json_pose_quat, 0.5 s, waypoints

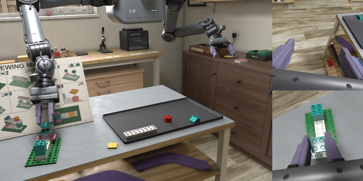R 492 -601 97, 64 -17 -75, -26 -97 -1, 31. L 295 395 202, 82 -27 -51, -34 -94 -5, 94. Base. Camera 1356 -631 471, -86 39 -32, 42 91 -3
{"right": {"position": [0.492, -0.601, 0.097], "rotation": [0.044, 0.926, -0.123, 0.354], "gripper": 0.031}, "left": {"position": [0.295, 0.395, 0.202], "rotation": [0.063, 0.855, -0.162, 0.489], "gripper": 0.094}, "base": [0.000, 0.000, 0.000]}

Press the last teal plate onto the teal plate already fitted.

{"right": {"position": [0.492, -0.606, 0.087], "rotation": [0.045, 0.926, -0.123, 0.354], "gripper": 0.000}}
